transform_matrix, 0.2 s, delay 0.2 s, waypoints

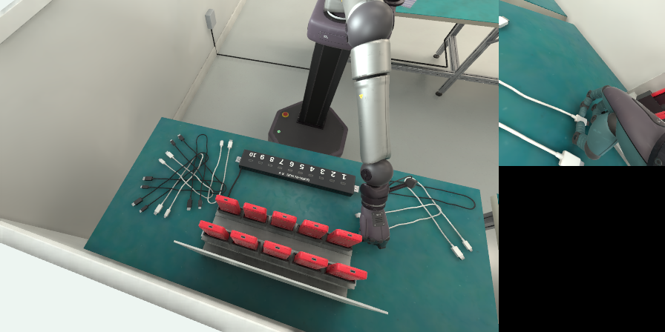R 747 280 -2, 9 2 -100, 88 46 9, 1, tips 19 34 106, 22 57 108, 7 44 64, -9 41 57, -21 41 52. Base. Camera 985 17 754, -41 -21 -89, -35 93 -6
matrix: -0.459 0.884 0.087 0.747 0.888 0.458 0.024 0.280 -0.019 0.088 -0.996 -0.002; gripper: 0.001; thumb: 0.019 0.034 0.106; index: 0.022 0.057 0.108; middle: 0.007 0.044 0.064; ring: -0.009 0.041 0.057; little: -0.021 0.041 0.052
base: 0.000 0.000 0.000

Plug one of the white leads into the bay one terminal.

matrix: -0.444 0.892 0.087 0.747 0.896 0.443 0.024 0.279 -0.018 0.088 -0.996 0.028; gripper: 0.000; thumb: 0.019 0.045 0.100; index: 0.021 0.045 0.101; middle: 0.007 0.045 0.063; ring: -0.010 0.042 0.056; little: -0.021 0.040 0.052
